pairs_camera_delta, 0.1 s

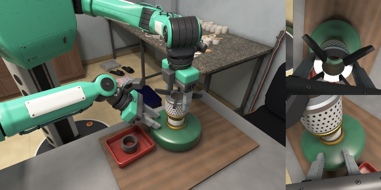R 43 84 615, 78 50 37, -1 60 -80, 40. L 108 13 570, 6 79 61, 46 51 -72, 74. Base. Camera 518, -4 -80 -60

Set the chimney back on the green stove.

R: position x=+0 y=+15 z=+10 rotation rx=-0.1 ry=-1.1 rz=+1.9 | L: position x=-2 y=+5 z=-6 rotation rx=-0.4 ry=+0.5 rz=+0.8 grip=-14 | base forward=+0 left=+0 turn_left=+0.0
